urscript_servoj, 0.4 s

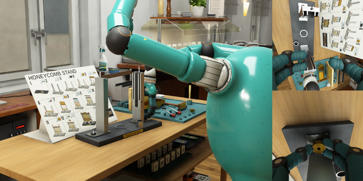R joints 110 17 -90 70 -72 66 67, 461 148 51, -2 21 -98, -100 -9 1, 17, tips 0 -17 144, 12 18 146, -12 17 146. L joints 106 88 -48 104 -74 109 52, 428 321 365, 31 -1 -95, 94 12 31, 38, tips 0 28 129, 12 -27 131, -12 -27 131. Torso joints 469. Base. Camera -744 1210 480, 75 -63 -19, -64 -77 0
servoj([1.9224, 0.2962, -1.5645, 1.2256, -1.2548, 1.1513, 1.1658]) # right
rq_move(220) # right
set_thumb([0.000, -0.017, 0.144]) # right
set_index([0.012, 0.018, 0.146]) # right
set_middle([-0.012, 0.017, 0.146]) # right
servoj([1.8550, 1.5373, -0.8462, 1.8087, -1.2961, 1.9007, 0.9155]) # left
rq_move(178) # left
set_thumb([0.000, 0.028, 0.129]) # left
set_index([0.012, -0.027, 0.131]) # left
set_middle([-0.012, -0.027, 0.131]) # left
set_torso([0.469])
set_base([0.000, 0.000, 0.0000])

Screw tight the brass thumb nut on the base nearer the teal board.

servoj([1.9491, 0.2956, -1.6033, 1.2235, -1.2058, 1.1296, 1.6686]) # right
rq_move(210) # right
set_thumb([0.000, -0.020, 0.144]) # right
set_index([0.012, 0.020, 0.146]) # right
set_middle([-0.012, 0.018, 0.145]) # right
